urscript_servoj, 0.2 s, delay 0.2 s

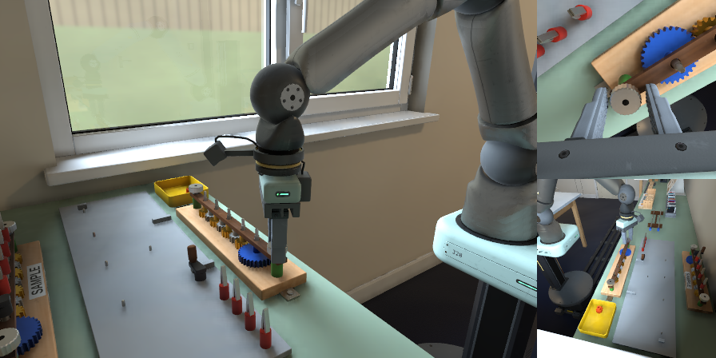R joints 2 30 -7 92 3 58 19, 586 -66 867, 1 -1 -100, -48 -88 1, 38. Torso joints 386. Camera 863 333 1143, -52 -79 -33, -84 55 0
servoj([0.0310, 0.5228, -0.1184, 1.6032, 0.0587, 1.0118, 0.3343])
rq_move(167)
set_torso([0.386])

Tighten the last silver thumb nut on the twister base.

servoj([0.1782, 0.5240, 0.0798, 1.5987, -0.0487, 1.0166, -0.4727])
